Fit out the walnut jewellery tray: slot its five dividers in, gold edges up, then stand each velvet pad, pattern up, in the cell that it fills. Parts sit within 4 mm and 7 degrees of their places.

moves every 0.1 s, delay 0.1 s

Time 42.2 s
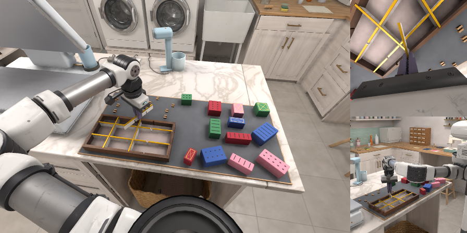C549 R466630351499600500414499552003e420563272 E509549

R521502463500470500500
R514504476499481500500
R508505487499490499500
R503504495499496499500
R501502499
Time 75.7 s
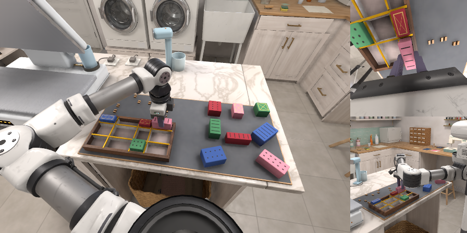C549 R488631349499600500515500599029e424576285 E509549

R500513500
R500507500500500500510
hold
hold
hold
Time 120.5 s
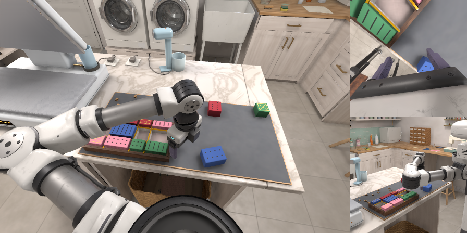C549 R514627319499600501577500564092e431577296 E509549

R550503493500534500500
R539505495500527500500
R524506497500517499500
R513506499500508499500
R505504500500503500500
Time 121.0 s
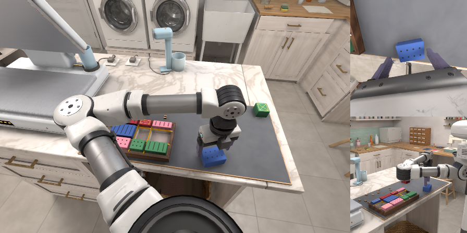C549 R535629317500600500598500522092e445577312 E509549

R502502500
R500501500
hold
hold
hold
R499505500
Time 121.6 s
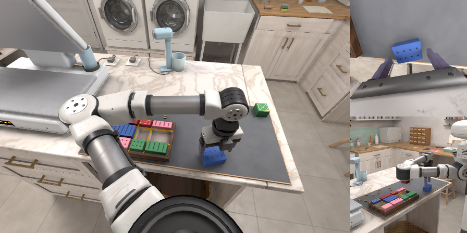C549 R536630317500600500598500520092e446578312 E509549

R499510499500500499500
R499514499
R499514500500500500474
R500510501
R500506500500500500460
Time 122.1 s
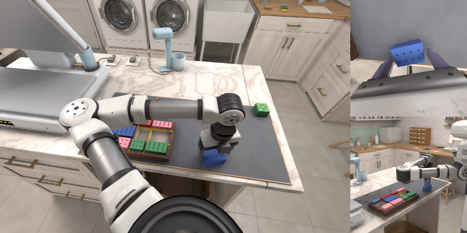C549 R535635316500600500598500520091e445581311 E509549

R500502500500500500460
R500501500500500500490
R500501500500500500490
R500500500500500500490
R500495500
R500488500
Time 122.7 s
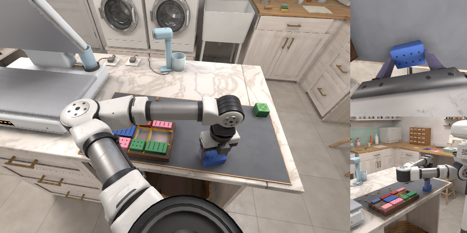C549 R535635316500600500598500520077e445580311 E509549

R499476500
R497468501500501500500e499488498
R488469504500503500500
R478477509500505500500
R464487515500507500500
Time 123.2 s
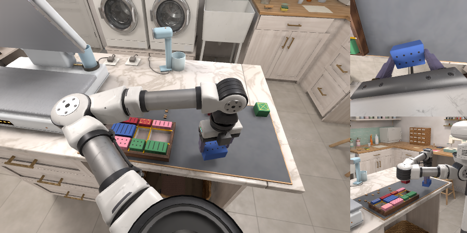C549 R531621318501600500599499516077e441575308 E509549

R453495520500509500500e465497461
R446500523500511500500e464491454
R443500524500511501500
R442500524500512501500
R443500524501512500500
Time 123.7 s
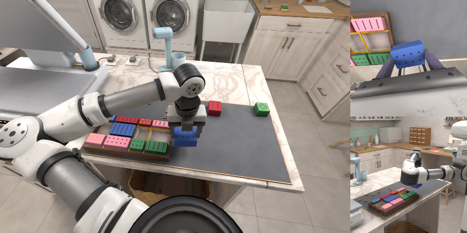C549 R504620329501600500600499498077e425575287 E509549

R451501521501510500500
R461502516500508501500
R476504510500505501500
R487505506
R495504503501501500500
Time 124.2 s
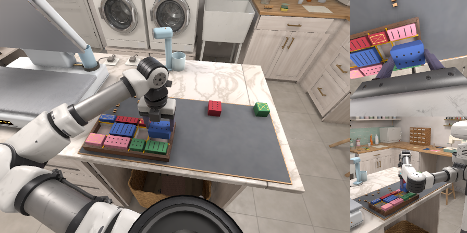C549 R486622336501600500599499486077e420578276 E509549

R499503501
hold
R500501500
hold
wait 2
R500506500
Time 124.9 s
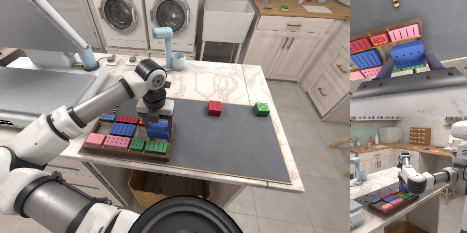C549 R486623337501600500599499485077e420578276 E509549

R500512500499500501500
R500516500
R500516500
R500518500
R500518500
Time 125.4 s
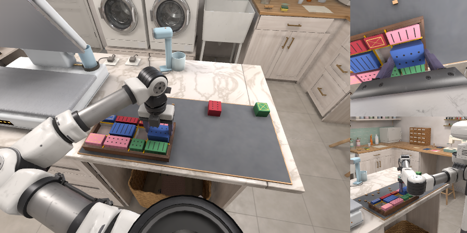C549 R486630337500600499599500485077e420582276 E509549

R500513500
R500507500500500500510
hold
hold
hold
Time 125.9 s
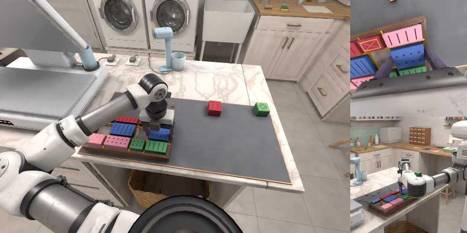C549 R486634337500600499599500485087e420584276 E509549

R500499500
R500493500
R501486500500500500477
R504481501
R510481503
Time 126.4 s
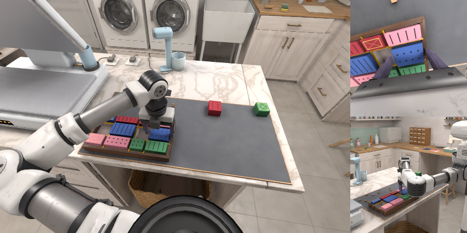C549 R486629337500600500599500485087e420581277 E509549

R522487508500499500500
R536495512
R550500517
R559500520500499500500
R564500521e541498555
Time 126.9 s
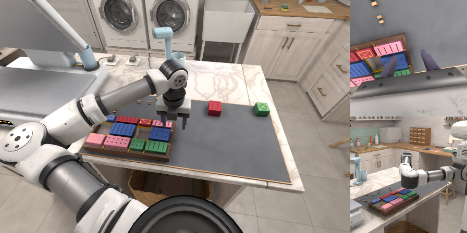C549 R506626344500600499599500486064e431577296 E509549

R565500521e546498552
R565500521500499499500e550500548
R565500521
R564500521501499500500
R564500522501499500500
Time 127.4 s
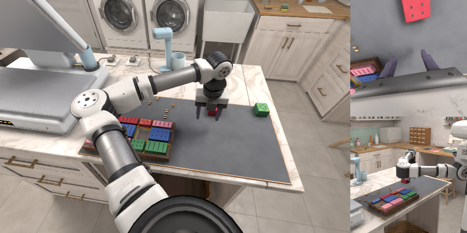C549 R539627355500600499599500488064e457576320 E509549

R565500522
R565500522501499499500
R564500522501499500500
R564500522
R564500522500499499500
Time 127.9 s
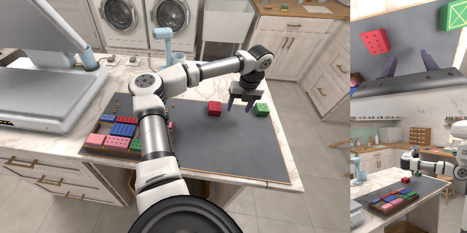C549 R573626366499600500599501490064e490574332 E509549

R562501521501499499500
R554503519501499500500
R545505516501499500500
R529506512
R515507507
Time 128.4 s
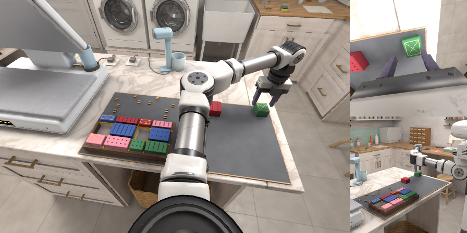C549 R598628375499600499600501492064e519574332 E509549

R504505504
hold
R499501501
hold
hold
R500500500
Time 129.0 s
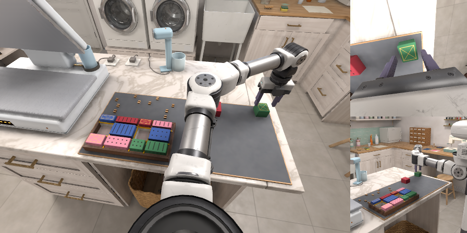C549 R599630376499600500600501492064e521575332 E509549

hold
R500504500
R500508500
R499510500
R499510500500500500474
R500507501
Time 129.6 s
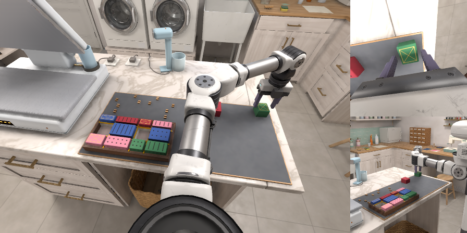C549 R599633376499600500600501492064e520577332 E509549

R500504501500500500460
R500501500500500500460
R500501500500500500460
R500501500500500500490
R500500500500500500490
R500495500500500500490
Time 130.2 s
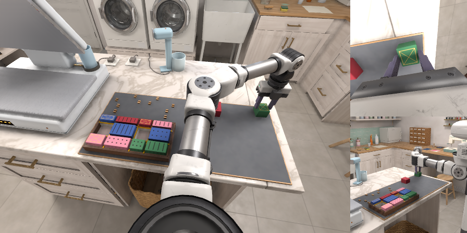C549 R599634376500600500600500492049e521577332 E509549

R500487500
R499474500
R496466499
R487469496
R475478493e470494503
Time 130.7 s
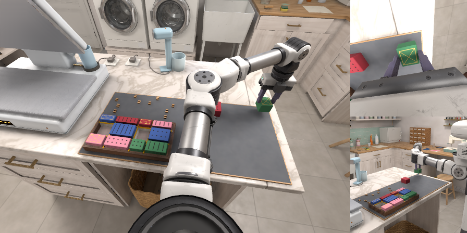C549 R597622375500600500600500492049e518571332 E509549

R461488490
R449495487
R441499484500501500500
R438500483
R437501483499501500500
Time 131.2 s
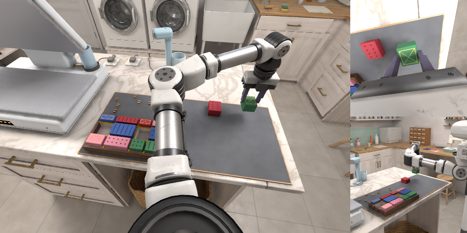C549 R571619368500600501600500491049e489571332 E509549

R436501483
R436501483499501500500
R437500482
R437500482499501501500
R436501483499501501500
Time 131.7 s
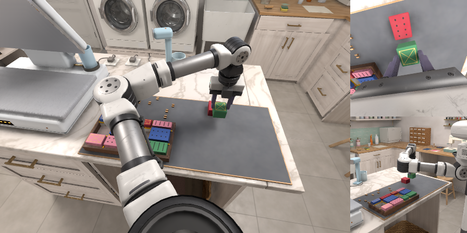C549 R539619359500600501599500489049e458572321 E509549

R436501483
R436500483499501500500e451508460
R437500483500502500500e453495454
R437501483e458488451
R437500483
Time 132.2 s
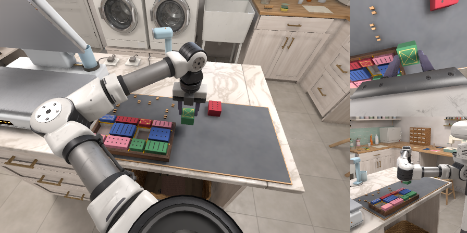C549 R507619350500600501599500487049e433571298 E509549

R437500483499501500500
R438500483
R439501483
R447501486500501501500
R458501489
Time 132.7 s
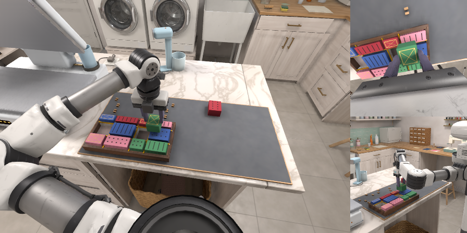C549 R476619341501600500599499486049e419574272 E509549

R474503493
R486505496
R494505499
R498503500
R500502500
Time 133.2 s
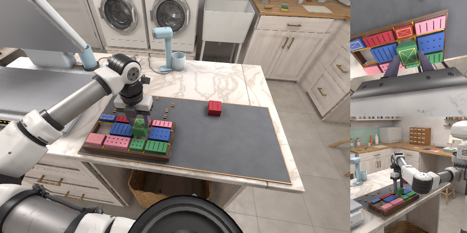C549 R468621339500600500599500485049e417575266 E509549

hold
hold
hold
R501506501
R501513501
R501517501
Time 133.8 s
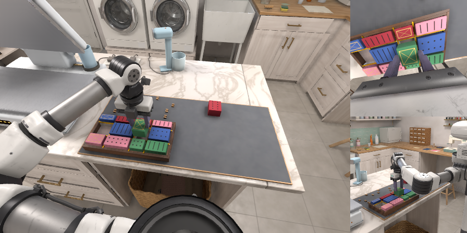C549 R468623339500600500599500485049e417576266 E509549

R500516500
R500514500
R500512500
R500509500
R500505500500500500510
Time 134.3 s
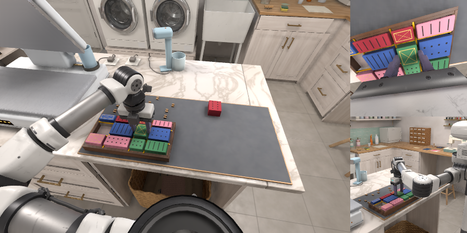C549 R469630339500600500599500485049e417580266 E509549

R499502500500500500507
hold
hold
R500500500500500500511
R500495500
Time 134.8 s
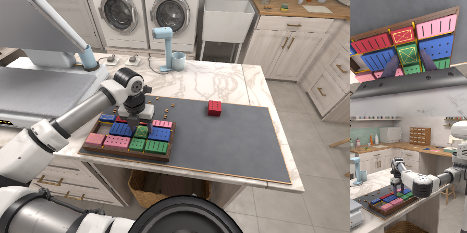C549 R468631339500600500599500485056e417580266 E509549

R503489501
R512487506
R523491511
R538496518
R550499524
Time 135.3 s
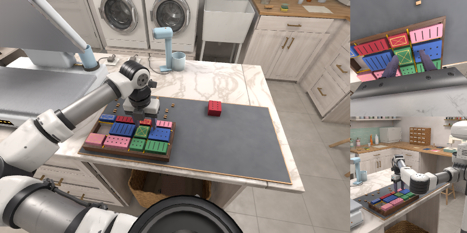C549 R477626344500600500599500485061e420577275 E509549

R558500528
R560500529
R561499529e539500556
R561499529
R562500529
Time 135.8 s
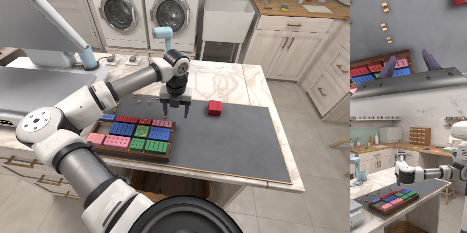C549 R508625359499600500599501485070e437574304 E509549

R562500529
R561500529
R559500528
R552502525
R542505520
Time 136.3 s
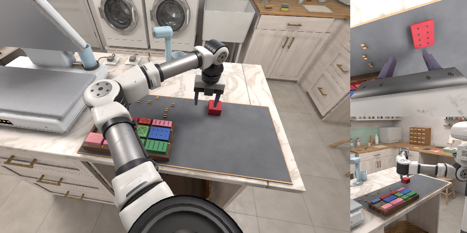C549 R538625373499600499599501485070e463573324 E509549

R527507514
R515507508
R505505504
hold
hold
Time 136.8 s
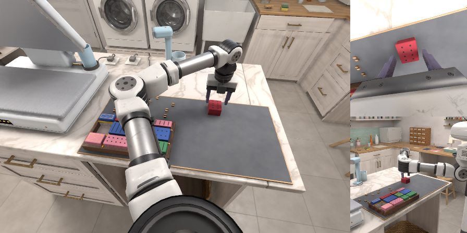C549 R546628377499600500599501485070e471574327 E509549

hold
R500504500
R499508501
R499511501
R499510501500499500474
R500508500
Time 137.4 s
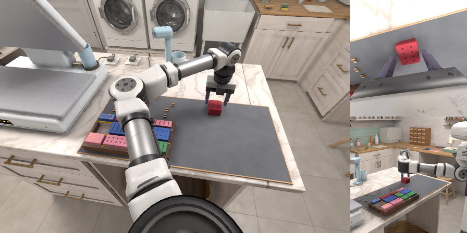C549 R546631377500600500599500485070e471576327 E509549

R500504500500500500460
R500502500500500500460
R500500500500500500460
R500500500500500500490
R500499500500500500490
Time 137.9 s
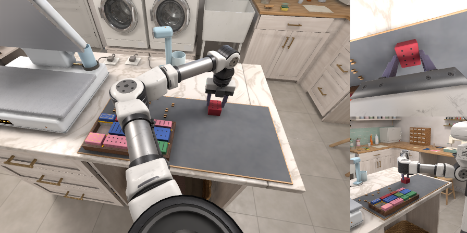C549 R546633377500600500599500486055e471576327 E509549

R500494500500500500490
R500487500
R499475500
R497467499500499500500
R489468497500496500500
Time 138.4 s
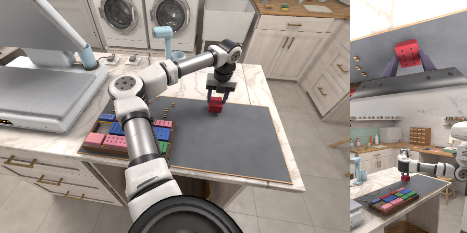C549 R545624377500600500599500486055e471571327 E509549

R478477494500492500500
R462488490499486500500
R450496487499481500500
R442500485500478500500
R439500483500477500500
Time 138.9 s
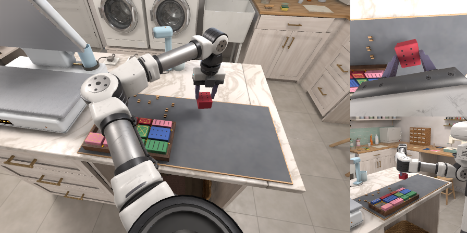C549 R525617372500600501599500513055e454568317 E509549

R437500483499476500500
R437500483499476500500
R436500483499476500500
R437500483500476500500e465504459
R437500483500476500500
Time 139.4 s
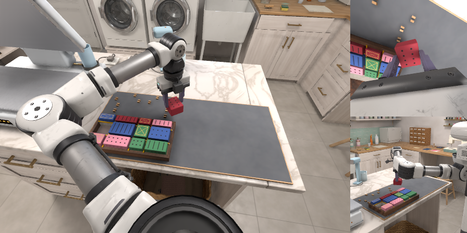C549 R493618363500600500585500553055e432569297 E509549

R437500483500476500500
R436500484499476501500
R437500484499476501500
R437500484500476500500
R437500483500476500500
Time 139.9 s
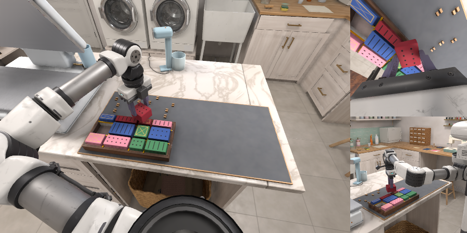C549 R460618354500600500555500584055e420570274 E509549

R437500483500476500500
R439501484500477501500
R447501486500480501500
R458501489499484500500
R473503493500489500500
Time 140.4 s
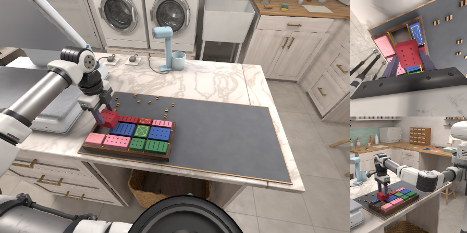C549 R432618346500600500520500598055e415570258 E509549

R486505496500494500500
R495504498
R498503500
hold
hold
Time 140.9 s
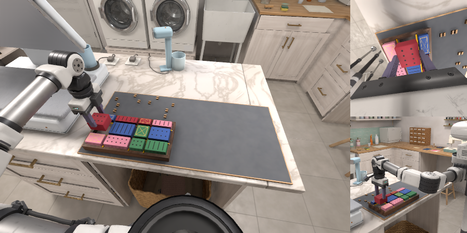C549 R428620345500600500515500599055e415571256 E509549

hold
R500507500
R499513500500500501500
R499517500
R500516500
R500515500
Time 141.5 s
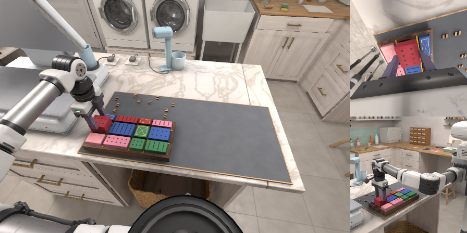C549 R428625345499600500515500599055e415574256 E509549

R500512500
R500508500
R500505500
hold
hold
